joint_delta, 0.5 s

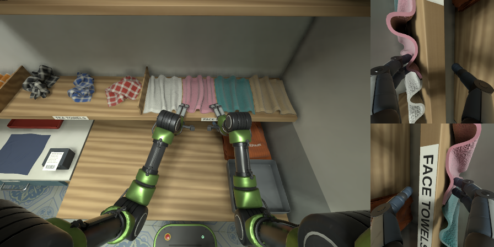R joints -3 5 110 6 -93 -14, 637 -145 338, 85 28 -45, 43 15 89, 79, tips 0 -49 145, 12 48 147, -12 48 147. L joints -22 10 105 -1 -91 3, 638 6 338, 84 -29 -45, -42 15 -89, 79, tips 0 49 145, 12 -47 147, -12 -47 147. Torso joints 817. Base. Head 0 54. Camera 107 -1 1013, 58 0 -82, 0 -100 0

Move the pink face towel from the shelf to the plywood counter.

R500497495500507499501t500500500i500500500m500500500 L500498493500508500501t500500500i500500500m500500500 B500500500 E500500
